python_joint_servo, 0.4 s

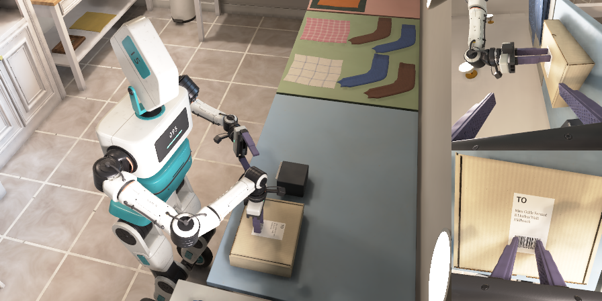R joints 76 12 -86 86 -105 89 62, 458 -3 78, 2 1 -100, 19 -98 0, 34. L joints -47 32 15 131 -56 33 1, 356 192 167, 73 -69 -6, -10 -2 -99, 128. Torso joints 372. Base. Camera 890 -931 1452, -36 62 -69, 89 44 -7
right.servo_j([1.322, 0.210, -1.501, 1.494, -1.829, 1.557, 1.088])
right.gripper.move(0.034)
left.servo_j([-0.815, 0.556, 0.269, 2.280, -0.978, 0.582, 0.026])
left.gripper.move(0.128)
torso.move(0.372)
base.move(0.000, 0.000, 0.000)

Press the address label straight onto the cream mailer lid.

right.servo_j([1.319, 0.207, -1.504, 1.488, -1.831, 1.555, 1.086])
